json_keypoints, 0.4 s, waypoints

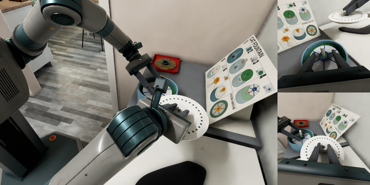R 797 103 181, 33 79 -52, 92 -39 0, 31. L 692 309 80, 76 -32 -57, -39 -92 0, 72. Base. Camera 763 -252 552, -21 71 -67, 95 30 3
{"right": {"points": [757.4, 8.6, 243.4, 773.9, 112.7, 180.6, 820.8, 92.9, 180.8]}, "left": {"points": [601.1, 347.3, 148.1, 674.3, 266.6, 80.0, 710.1, 351.2, 80.2]}, "base": [0.0, 0.0, 0.000]}

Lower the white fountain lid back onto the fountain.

{"right": {"points": [749.0, 27.7, 241.7, 777.3, 127.0, 179.9, 796.0, 119.7, 180.0]}, "left": {"points": [588.3, 353.8, 164.9, 661.7, 273.2, 96.9, 697.4, 357.7, 97.1]}, "base": [-0.1, 0.0, 0.000]}
